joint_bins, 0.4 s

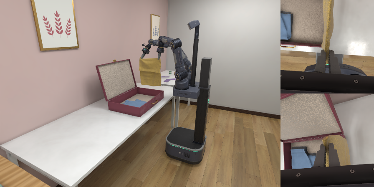R joints -37 45 -3 45 -16 70 38, 608 83 1271, 44 28 -85, -1 -95 -31, 6. L joints -32 9 10 87 -23 91 41, 374 87 1272, 17 0 -99, -1 -100 0, 6. Torso joints 574. Base. Camera -430 1988 1501, 47 -83 -31, -87 -49 -2

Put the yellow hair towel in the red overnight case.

128 128 128 128 128 128 128 18 128 128 128 128 128 128 128 12 128 128 207 128
